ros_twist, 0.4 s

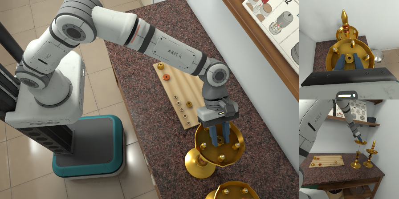R 680 -322 356, 14 -65 -75, -98 -21 0, 28. Base. Camera 456 -515 1060, 2 45 -89, 100 -8 -2

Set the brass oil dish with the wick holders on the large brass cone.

twist: {linear: {x: -0.001, y: 0.001, z: -0.105}, angular: {x: 0.00, y: 0.00, z: 0.05}}
gripper: {position: 0.016}
cmd_vel: {linear: {x: 0.000, y: 0.000}, angular: {z: 0.000}}
